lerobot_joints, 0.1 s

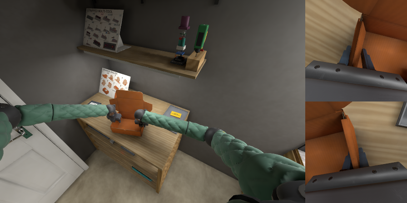R joints 43 24 -69 90 32 -84 78, 769 -30 21, 25 -8 -96, -31 -95 0, 16. L joints 77 35 -115 85 67 -45 45, 848 194 32, 26 -9 -96, -32 -95 0, 30. Torso joints 945. Base. Camera 148 -11 852, 74 -12 -66, -16 -99 0
{"right_j1.pos": 42.7, "right_j2.pos": 23.5, "right_j3.pos": -69.0, "right_j4.pos": 89.8, "right_j5.pos": 32.3, "right_j6.pos": -84.3, "right_j7.pos": 77.8, "right_grip.pos": 14, "left_j1.pos": 77.0, "left_j2.pos": 35.4, "left_j3.pos": -115.0, "left_j4.pos": 85.0, "left_j5.pos": 66.8, "left_j6.pos": -44.9, "left_j7.pos": 45.1, "left_grip.pos": 28, "t1.pos": 945.3, "forward.pos": 0.0, "left.pos": 0.0, "turn_left.pos": 0.0}

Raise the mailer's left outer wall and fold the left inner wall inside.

{"right_j1.pos": 42.3, "right_j2.pos": 23.7, "right_j3.pos": -69.7, "right_j4.pos": 89.6, "right_j5.pos": 30.6, "right_j6.pos": -83.1, "right_j7.pos": 78.1, "right_grip.pos": 14, "left_j1.pos": 77.1, "left_j2.pos": 35.5, "left_j3.pos": -114.9, "left_j4.pos": 85.0, "left_j5.pos": 67.1, "left_j6.pos": -44.9, "left_j7.pos": 44.8, "left_grip.pos": 27, "t1.pos": 944.6, "forward.pos": 0.0, "left.pos": -0.1, "turn_left.pos": 0.0}
